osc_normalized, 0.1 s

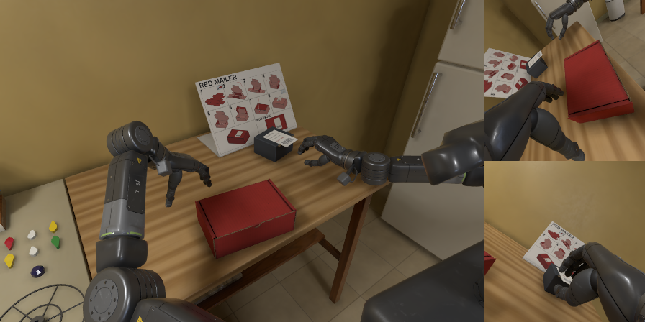R 629 -154 963, 68 26 -68, 66 19 73, 23, tips 15 28 125, 21 66 125, 4 66 126, -12 66 122, -28 69 109. L 584 239 991, 0 -1 -100, -29 96 -1, 96, tips 15 13 123, 21 -107 123, 4 -108 125, -12 -108 121, -28 -105 102. Base. Camera -10 342 1496, 75 -32 -57, -41 -91 -2

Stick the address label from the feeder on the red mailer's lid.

[0.103, -0.076, -0.036, 0.014, -0.067, 0.018, 0.53, 0.000, 0.000, 0.000, 0.000, 0.000, 0.000, 0.000, 0.000, 0.000, 0.000, 0.000, 0.000, 0.000, 0.000, 0.000, -0.035, 0.025, 0.013, 0.041, -0.012, -0.025, -1.00, 0.000, 0.000, 0.000, 0.000, 0.000, 0.000, 0.000, 0.000, 0.000, 0.000, 0.000, 0.000, 0.000, 0.000, 0.000, 0.000, 0.000, 0.000]
